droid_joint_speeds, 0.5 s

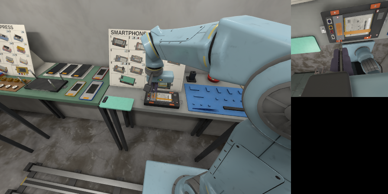R joints -26 4 8 103 -26 86 4, 384 214 101, 1 0 -100, 9 -100 1, 7. Torso joints 257. Base. Head 8 46. Camera 20 196 426, 69 10 -72, 14 -99 0

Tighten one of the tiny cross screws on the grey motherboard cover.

[0.09, -0.02, 0.08, 0.02, 0.02, -0.01, -1.87, 0.99, 0.000, 0.000, 0.000, 0.000, 0.00, 0.00]
